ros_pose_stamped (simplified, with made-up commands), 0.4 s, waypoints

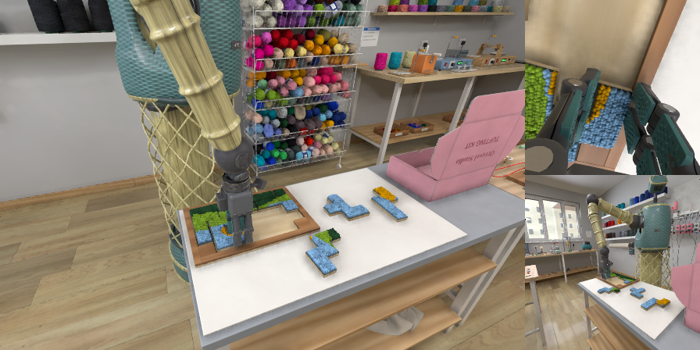R 486 -495 50, 1 0 -100, 74 -67 0, 38. Camera 774 -937 537, -38 77 -51, 90 44 -1
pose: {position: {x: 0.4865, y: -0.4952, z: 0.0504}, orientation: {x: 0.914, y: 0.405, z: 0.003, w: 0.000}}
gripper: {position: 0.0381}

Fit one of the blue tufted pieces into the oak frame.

pose: {position: {x: 0.4855, y: -0.4973, z: 0.0439}, orientation: {x: 0.914, y: 0.405, z: 0.004, w: 0.000}}
gripper: {position: 0.0273}
